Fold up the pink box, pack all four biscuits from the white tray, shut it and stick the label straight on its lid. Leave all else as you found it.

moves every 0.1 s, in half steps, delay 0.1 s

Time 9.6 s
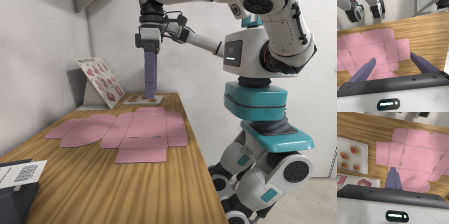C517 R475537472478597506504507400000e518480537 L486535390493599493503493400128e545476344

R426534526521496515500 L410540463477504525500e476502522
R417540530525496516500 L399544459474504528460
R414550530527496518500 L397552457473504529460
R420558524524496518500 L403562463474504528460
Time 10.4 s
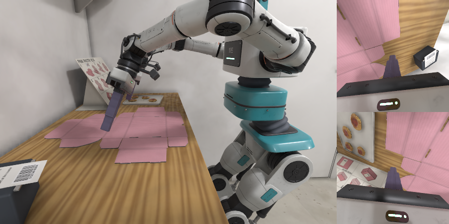C517 R450563481461587530505534406000e513492525 L455563379465587466505466406000e532485353

R500552494 L499554504
R500540497 L500540503
R501532498 L500530503
R501528498 L500526503
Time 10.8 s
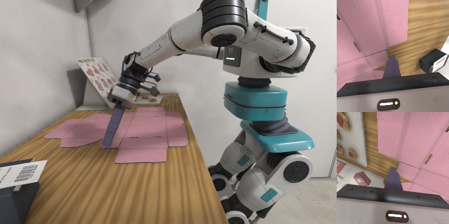C517 R450572480461587530505534406000e512496524 L455572379465587466505466406000e531489353

R501514498 L502516501
R500504500
hold
hold
R501504493 L500502503
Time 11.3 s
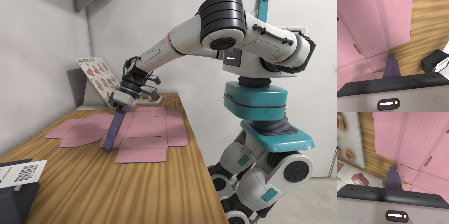C517 R450574480461587530504534406000e512498524 L455574380464587467505466406000e530490354

R502502488 L499502507
R501502483 L501502511
R501498483 L500502513
R501482483496500499500
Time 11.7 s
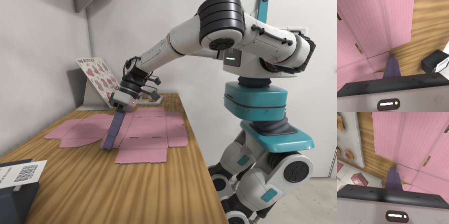C517 R450574478461587531504535406000e511498521 L455574380465587465505465406000e530490354

R501462483491498498500
R501452477487498500500
R503452471484500500500
R504458461483498499500
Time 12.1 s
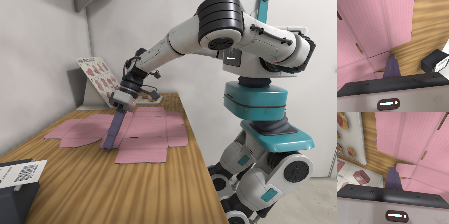C517 R450565475461589525504529404000e512494523 L455574380465587465505465407000e530490355

R503464456480498499500
R503474447474500499500
R504488440470500498500
R504512433466498497500
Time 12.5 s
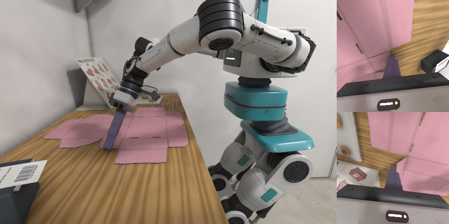C517 R451558465462592509505512401000e512493524 L455574380465587465505465407000e530490355

R503530432463500497500
R503542432463500497500
R503552437467498498500
R502556452474500499500
